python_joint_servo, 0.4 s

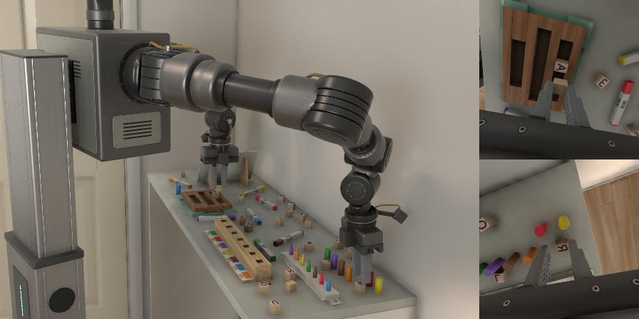R joints 85 76 -114 104 -59 -13 -40, 396 -540 42, 9 -4 -99, -41 -91 0, 29. L joints 88 12 -109 100 -71 -6 69, 468 92 71, 0 0 -100, 95 -32 0, 19. Torso joints 825. Base. Camera -524 -1244 597, 60 75 -26, 78 -62 3
right.servo_j([1.481, 1.327, -1.987, 1.818, -1.023, -0.218, -0.699])
right.gripper.move(0.029)
left.servo_j([1.529, 0.207, -1.906, 1.754, -1.243, -0.101, 1.210])
left.gripper.move(0.019)
torso.move(0.825)
base.move(0.000, 0.000, 0.000)

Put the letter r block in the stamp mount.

right.servo_j([1.482, 1.327, -1.987, 1.820, -1.024, -0.220, -0.697])
left.servo_j([1.523, 0.217, -1.910, 1.758, -1.237, -0.108, 1.205])
left.gripper.move(0.008)
